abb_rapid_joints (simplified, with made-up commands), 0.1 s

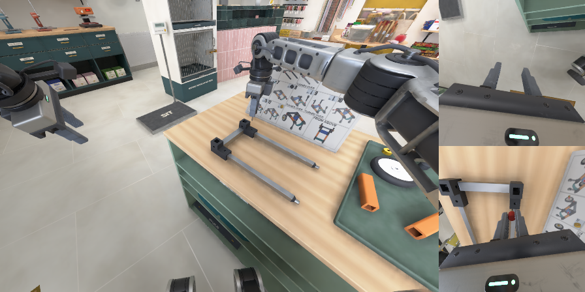R joints 96 21 -93 48 -85 93 -29, 599 -196 115, 0 0 -100, 83 -56 0, 15. L joints 114 69 -102 113 -94 80 -21, 466 310 173, 39 0 -92, -83 -42 -35, 44. Torso joints 279. Base. Head -7 43. Camera 122 -10 407, 72 -9 -69, -12 -99 0
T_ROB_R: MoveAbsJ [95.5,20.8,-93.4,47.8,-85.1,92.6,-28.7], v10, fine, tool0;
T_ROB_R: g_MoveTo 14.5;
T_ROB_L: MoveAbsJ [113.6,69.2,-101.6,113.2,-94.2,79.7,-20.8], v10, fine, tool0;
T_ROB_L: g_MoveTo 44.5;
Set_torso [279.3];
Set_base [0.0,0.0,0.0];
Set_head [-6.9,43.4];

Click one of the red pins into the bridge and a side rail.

T_ROB_R: MoveAbsJ [94.6,21.9,-93.4,48.2,-85.5,91.1,-28.9], v60, fine, tool0;
T_ROB_R: g_MoveTo 0.3;
T_ROB_L: MoveAbsJ [113.5,69.2,-101.6,113.1,-94.2,79.7,-20.9], v10, fine, tool0;
